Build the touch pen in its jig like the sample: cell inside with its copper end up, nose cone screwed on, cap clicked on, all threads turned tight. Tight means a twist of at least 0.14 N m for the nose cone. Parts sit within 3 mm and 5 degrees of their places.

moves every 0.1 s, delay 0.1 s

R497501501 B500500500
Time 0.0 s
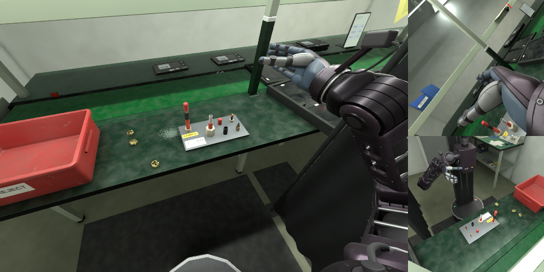C547 R531533339412496547547507588080t513490603i518589604m503590605r489590602l476588586e595586279

Rm500499500
Ri498500500m500484499r500491501l500498501
Ri496500500m500463488r500464495l502480506
Ri496500500m501453468r502446473l505455497
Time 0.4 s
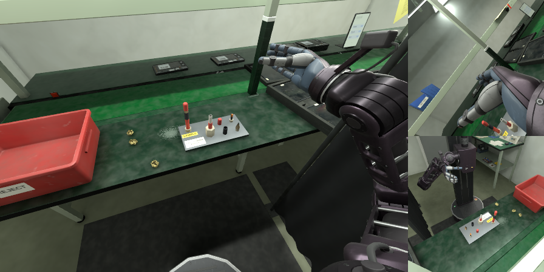C547 R530533339412496547547507588078t513490603i516589604m503572603r489577603l477583588e594586279

Ri497500500m502464463r502456456l506448473
Rm501484473l504467460
Rm501496488l501489468
R498501502m500499494l500500488
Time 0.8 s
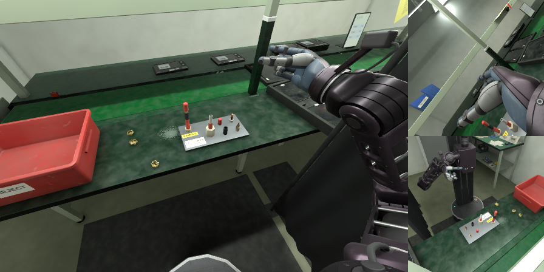C547 R530533339412496547547507588061t513489603i513589604m505537567r491533560l482532554e595586279

Rt500501500i500499500m500500496r500501495l500500496
R499505505498500497500t500512501i500489501r500501496l501501498
R500512511496501494500t500514501i500486501
R502523520493501488500t500514501i500485501
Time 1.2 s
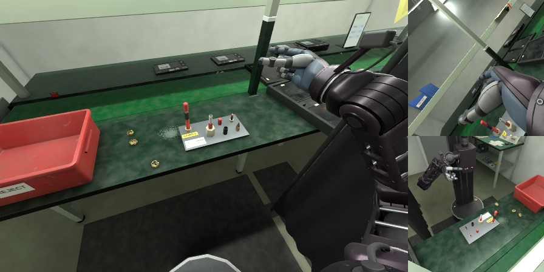C547 R531535340412500547547508588046t513499604i513579605m505537563r491534556l482533550e595585278

R503534528490502483500t500512500i500487500
R505542535488502478500t500513500i500487500
R505546538486502476500t500513500i500488500
R505549541485502474500t500511500i500493500e499485512
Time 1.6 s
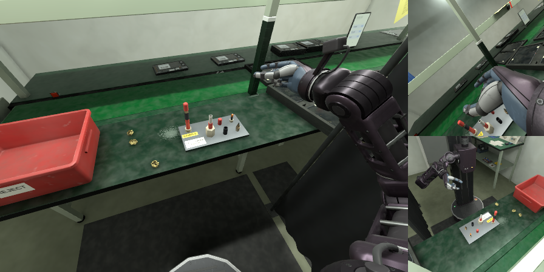C547 R534554355419537546552507585021t513516605i513562605m505537563r491534556l482533550e596580280

R505550541485503474500t500508500i500495500e497482515
R506550541485503474500t500502500i500496500e496477517
R505550540486503475500i500498500e493478519
R503551539486503476500t501509498i501490498m500500498r500500499l500500499e487480523
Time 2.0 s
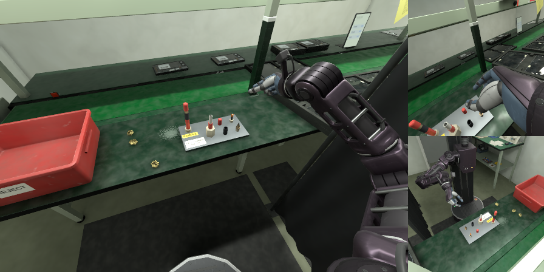C547 R537573369437568538556505583015t513520605i513558605m505537563r491534556l482533550e592573290

R501552539487503477500t500502500i500499500m501500500r501500500l500499500e482484525
R499549536489502480500t500508498i500492498m500500499r500500499l500500499e479489524
R496547533491502483500t499497501i499504501m500500501r500500501l500500501e476496523
R493542527493502487500
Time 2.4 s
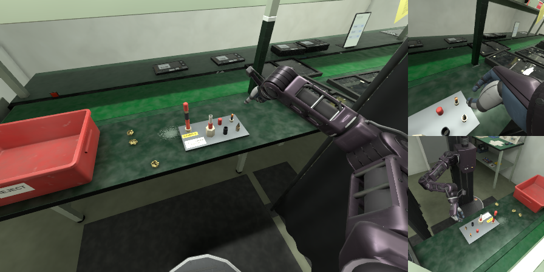C547 R538594383460588527559502580006t513526604i513552604m505537562r492534555l482533550e582570301

R490538522495501491500
R489531517497501494500t500498500
R489525513l500500499
R491518508r500500499
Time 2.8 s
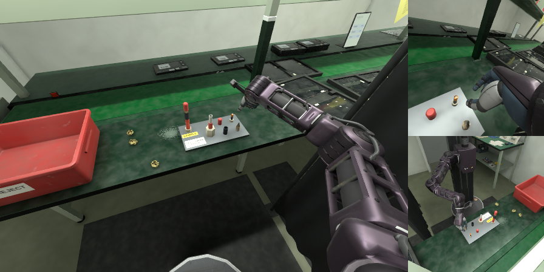C547 R534606390469592523561500580012t512522605i513557605m505537562r492534556l482533551e572573307

R494513505
R496508503
hold
hold
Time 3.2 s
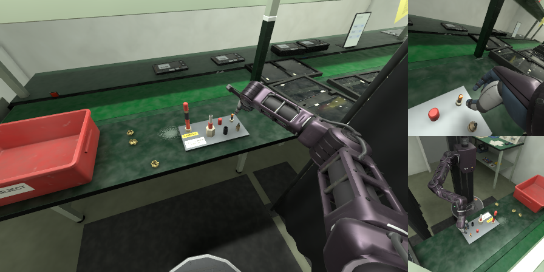C547 R533610391469592523561500579012t512522604i513557605m505537562r492534555l482533550e570575307

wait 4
R498502502
R498503503
hold
hold
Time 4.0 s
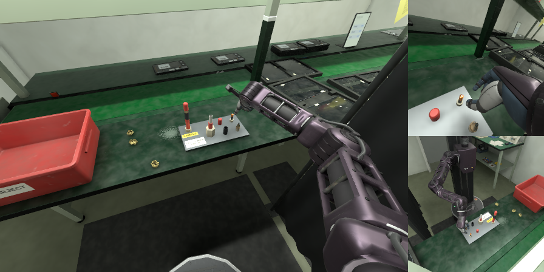C547 R533610391469592523561500580012t512522604i513557605m505537562r492534555l482533550e570575307

R498502501
R496506503
R493510505500499499500
R492513506
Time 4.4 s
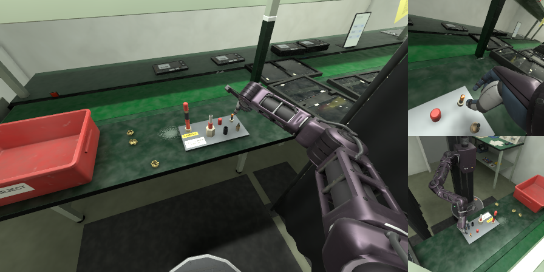C547 R531612392470592523560500580012t512522604i513557605m505537562r492534555l482533550e568576308

R492513506
R493513505
R494512505
R494511504
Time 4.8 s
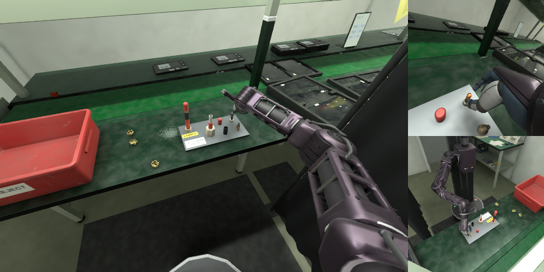C547 R529616394470593523560500580012t512522604i513557605m505537562r492534555l482533550e565578309

R496508504
R498505502
hold
R499502501
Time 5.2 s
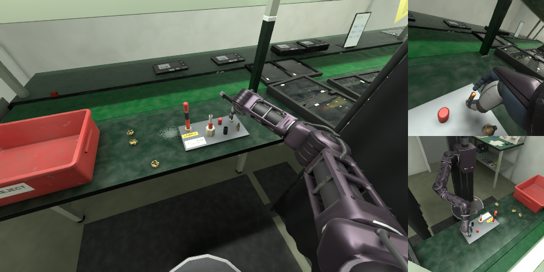C547 R528618394470593523560500580012t512522604i513557605m505537562r492534555l482533550e563579309

Rt500505500i500495500
hold
Rt500505500i500494500
Rt500504500i500494500
Rt500504500i501494500
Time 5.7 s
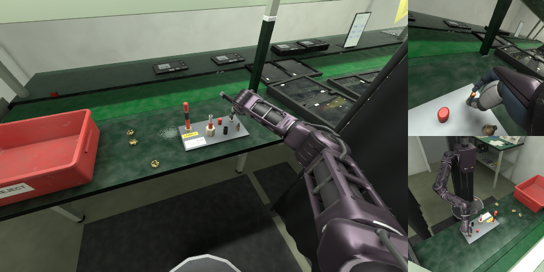C547 R528618394470593523560500580005t513527604i513551606m505537562r492534555l482533550e563579309

Rt500504500i501494500
Rt500501500
Rt501505498i501494497m500500499
Rt501508497i501492496m500500497r500500497l501500498
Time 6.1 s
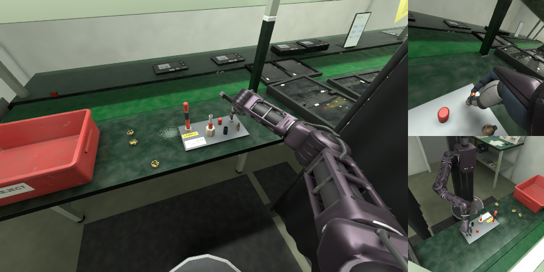C547 R528618394470592523560500580002t513528605i514548606m505537562r492534555l482533550e563579309

Ri501493497
Rt500510498i501492498m500500497
Ri501491498m500500497r500500498l500500498
Rr500500498
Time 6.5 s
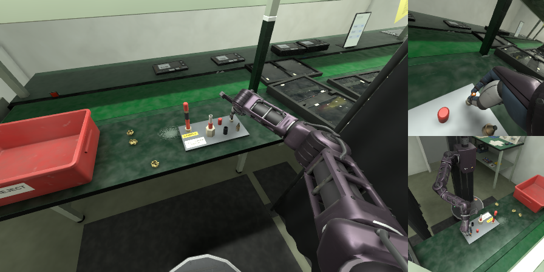C547 R528618394470593523560500580000t513529604i513547606m505537559r492534553l482533548e563579309

hold
R499498501t501508497m500500497r500500498l500501498
R499492501
R498484501500500501500
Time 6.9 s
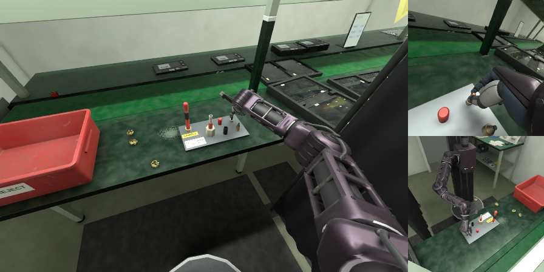C547 R528617394470592523560500580000t512529605i513547606m505537555r492534550l482534545e564578309

R496478499501498502500e513487498
R493470496502496504500m500500499r500501499l500501499
R491461491503494505500
R484458485504493507500
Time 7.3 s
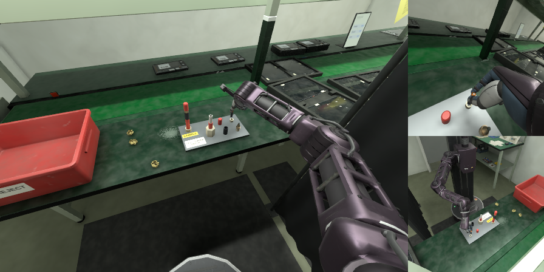C547 R526606393465591524557500582000t512529604i513547606m505537554r492534549l482535544e568573309

R477459479505492507500
R471467474504493507500r500501499
R469477472503494506500e514493493
R470488473502495505500e513490494
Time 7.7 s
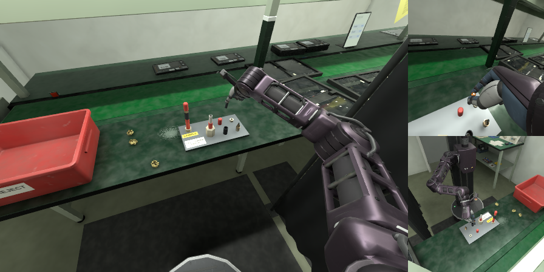C547 R517590384454585526549500587000t512529604i513547606m505537554r492535548l482535544e572570307

R472495475502496504500e510489496
R477502480501497503500e509491496
R482508485500497502500e508494496
R489510492500498501500
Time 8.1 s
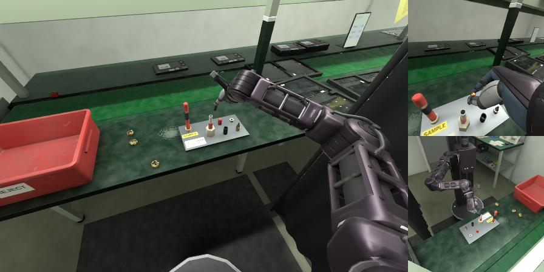C547 R506588374449582526544500590000t512529604i513547606m505537554r492535548l482535544e574567307

R494510497
R497508500
hold
hold
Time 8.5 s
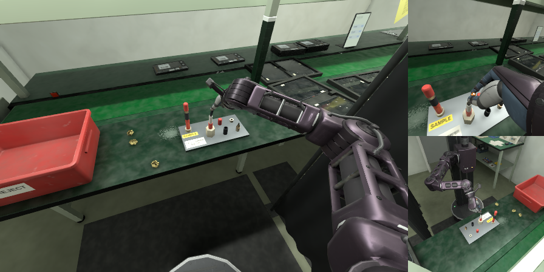C547 R505591372448582525543500590000t512529604i513547606m505537554r492535548l482535544e574568307

hold
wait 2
R499503501502500500500
R498504501504501501500
R499504501
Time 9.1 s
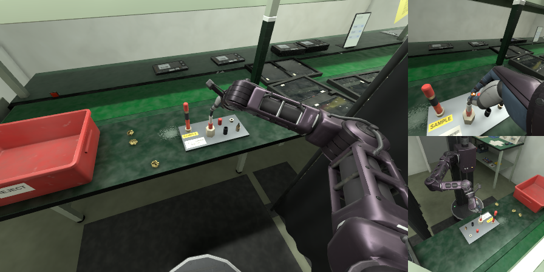C547 R504592372448581527543498590000t512529604i513547606m505537554r492535548l482535544e574569306

R499504501
R499504501499500499500
R498504501499500498500
R497503502498500496500
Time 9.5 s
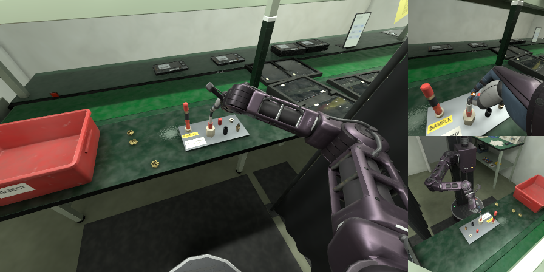C547 R504593372448581528544497590000t512529604i513547606m505537554r492535548l482535544e574570306

R497504502497500494500
R497503502
hold
hold
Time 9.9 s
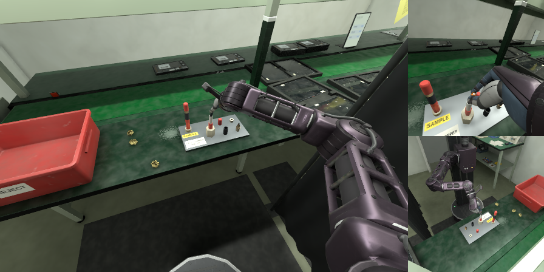C547 R504593372453584526544497590000t512529604i513547606m505537554r492535548l482535544e572569308

R497502502498500495500e502489501
R495503503496500491500e495481506
R494505503495500491500t502508498e494482506
R495506503496500493500e495489504
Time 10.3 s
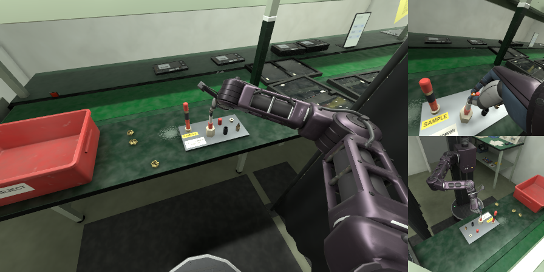C547 R503594373460589522543497590000t513529604i513547606m505537554r492535548l482535544e568564310

R496509502498500495500e500491501
R498512502499500496500e501495500
R498513501499500498500e505495498
R499512501e507496497
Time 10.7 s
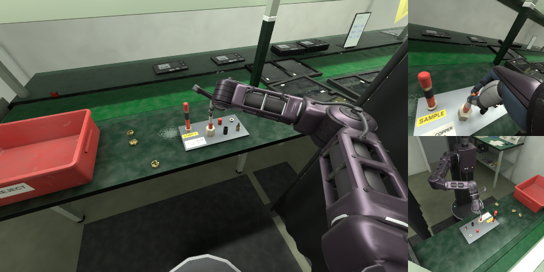C547 R502598373465592520543497590001t513529605i513547606m505537554r492535548l482535544e566562312

R499509501e507496497
R499506501e507495497
hold
hold
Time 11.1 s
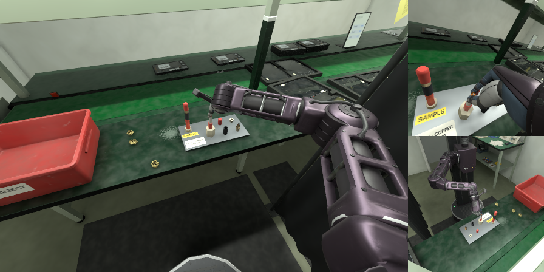C547 R502600373465592520543497590001t513529605i513547606m505537554r492535548l482535544e566561312

Rt500507498i501492497
Rt500505499i501494498m500500501r500500501l500499501
Rm500500502r500500502
Rt500503499i500497499m500500501r500500501
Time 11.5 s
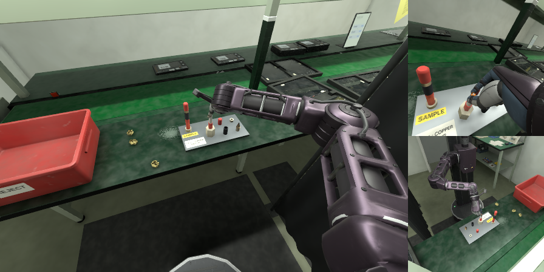C547 R502600373465592520543497590001t513528605i513547606m505537555r492535549l482534545e566560312

Rt500501500i500500501m500500499r500500499l500501499
Rt500498500i500502500l500501499
Rt500496500i499504500
Rt500494499i499508499m500500502r500500501l500500501
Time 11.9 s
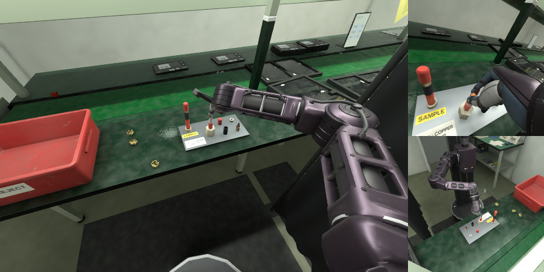C547 R502600373465592520543497590004t513526605i513548606m505537554r492535548l481535544e566561312

Rt500496499i499507499m500501503r500499504l501499502
Rt500500499i500504500m500500504r500499503l500499502
Rt500502500i500501500m500500503l501498503
Ri500499500r500500502
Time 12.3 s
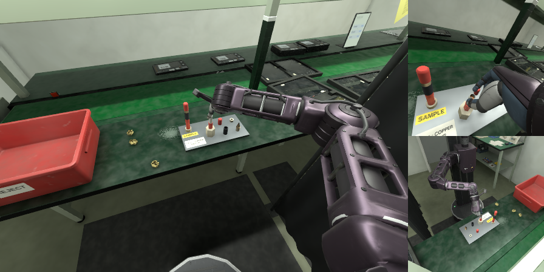C547 R502600373465592520543497590009t513524604i513555606m505537558r492534551l482533547e566561312

Rm500500502l501499503
Rm500500502
Rr500500502
Rm500500502l500500501
R500500501t500494500i500506500l500500501
R503495501t500493500i500507500r500500501e511490495
R509490500500501500500m500500501e514483494
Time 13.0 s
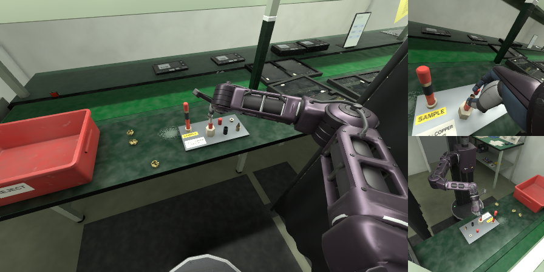C547 R503600373465592520543497590012t513522604i513557605m505537561r492534554l482533550e567559312

R524493498499503500500e524485488
R538502496498505500500
R542512496498506500500
R537522497498506500500
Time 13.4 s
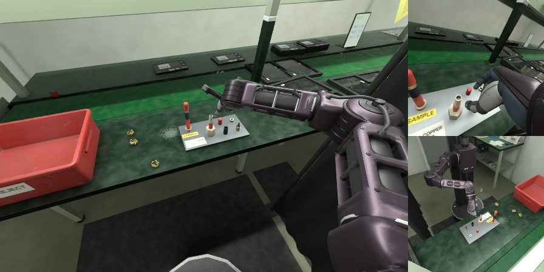C547 R514598372466592520547498588018t513518604i513561605m505537562r492534555l482533550e576557307

R525528499498505500500
R514530501499504500500
R504528503
R498523504
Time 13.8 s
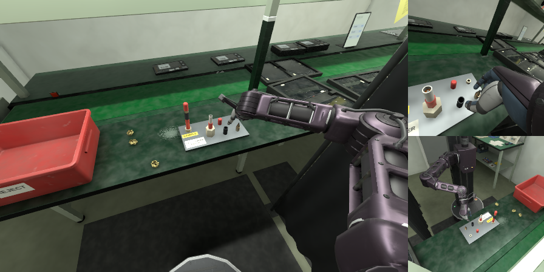C547 R524608371467592521553500585018t513518604i513561605m505537562r492534555l482533550e579562304

R495516504499501499500
R495510503
R497505503
R498503502
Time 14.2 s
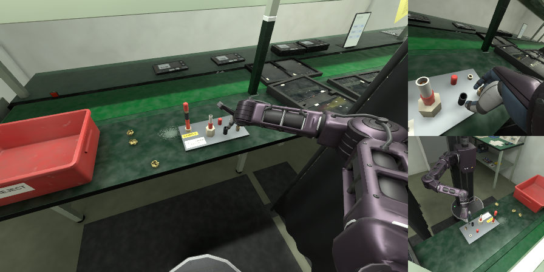C547 R523614372468592520554500584018t513518604i513561605m505537562r492534555l482533550e577564305

hold
hold
hold
R496507502e503498498
R493512504501500500500e500500500
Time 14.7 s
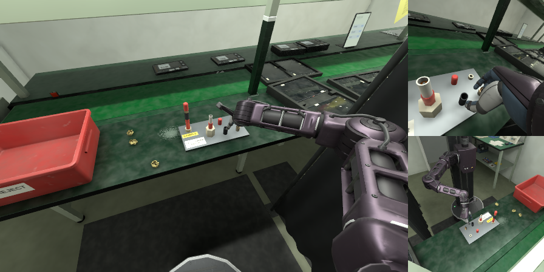C547 R522615373468592521554500584018t513518604i513561605m505537562r492534555l482533550e577564306

R492514505
R493514504
R494512504
R495509503
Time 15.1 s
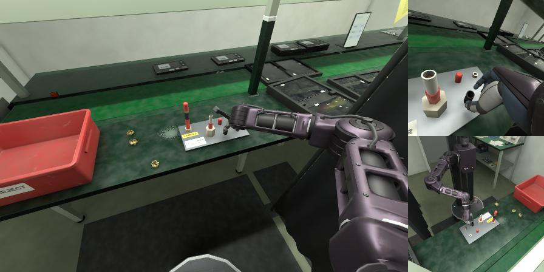C547 R519620374468592521554499584018t513518604i513561605m505537562r492534555l482533550e574567307

R497505502
R498503501
hold
Rt500505500i500495500
hold
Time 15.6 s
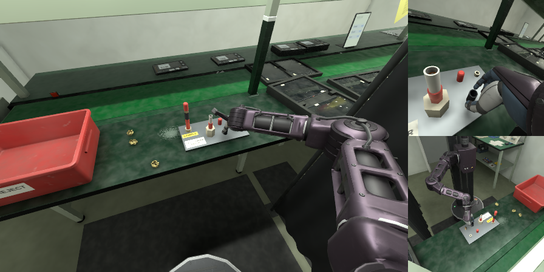C547 R519621374468592521554499584018t513518604i513561605m505537562r492534555l482533550e573567307

Rt500505500i500494500
Rt500504500i500494500
Rt499504500i500494500
Ri500494500
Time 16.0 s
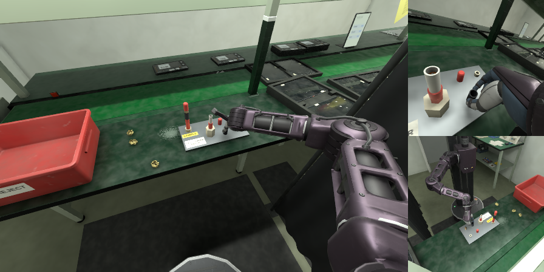C547 R519621374468592521554499584008t513524605i513553606m505537562r492534555l482533550e573567307

Rt500501500i500497499
Rt501505499i501493498m500499499r499500499l500500499
Rt501508498i501492497m500500497r499500497l500500498
Rt501510498i501492498
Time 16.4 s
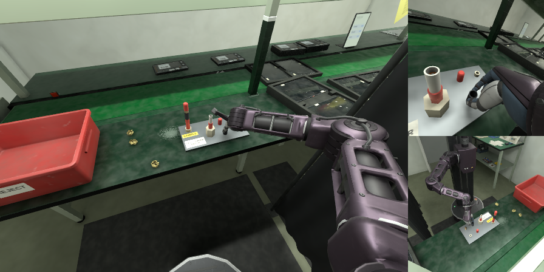C547 R519621374468592521554499584007t513524605i513551606m505537562r492534554l482533549e573567307

Rm500500497l501500498
Rm500500497r500500498l501501498
Rt500508498r500500498
hold
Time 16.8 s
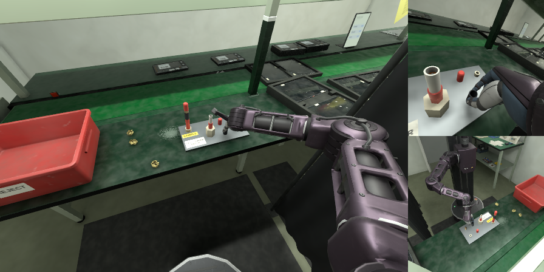C547 R519621374468592521554499584006t513525605i513552606m506537557r491534551l483533547e573567307

Ri501491497m500500497r500500498l500500498
R499501501
R499495501
R499488501
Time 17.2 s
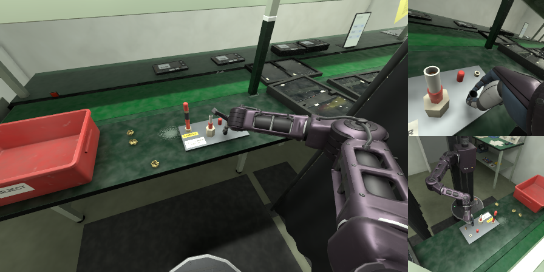C547 R519620374468592521554499584007t513525605i513551606m506537555r491534549l482533545e573567307

R498481501500499501500t501508498r500501499l500501499
R497475501501498502500
R495465500502497504500
R492457500502496505500e512479494
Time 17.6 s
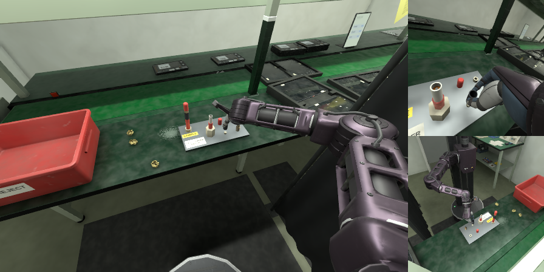C547 R518609374464591522552500585007t513525605i513551605m506537555r492535548l482534544e575563306

R486456499503495505500e510477495
R481460499503495505500e504482498
R476471498503495505500
R474482498502496505500
